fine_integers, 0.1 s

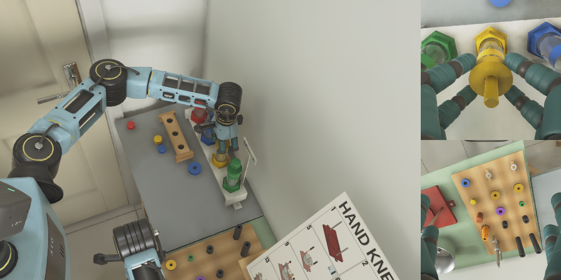R 284 29 282, 0 0 -100, 0 100 0, 112, tips 19 -66 131, 19 66 131, -19 66 131, -19 -66 131. L 513 429 157, 1 0 -100, -22 98 0, 26, tips 20 20 130, 19 -22 130, -19 -22 130, -19 22 130. Base. Camera 359 -248 1308, 9 51 -85, 100 -8 5
28403,2864,28169,-10,-31394,27,11170,1857,-6586,13115,1857,6572,13120,-1857,6572,13120,-1857,-6571,13121,51304,42872,15704,-3452,31149,-41,2588,1979,2030,13012,1857,-2178,13046,-1857,-2191,12971,-1857,2223,13018,0,0,0

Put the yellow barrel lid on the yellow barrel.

28451,2894,28172,-7,-31396,16,11170,1857,-6583,13117,1857,6567,13123,-1857,6567,13123,-1857,-6567,13123,51326,42972,15598,-3439,31167,-7,5354,1879,3630,13012,1857,-3578,13046,-1857,-3791,13071,-1857,3623,13018,-3,-10,-1
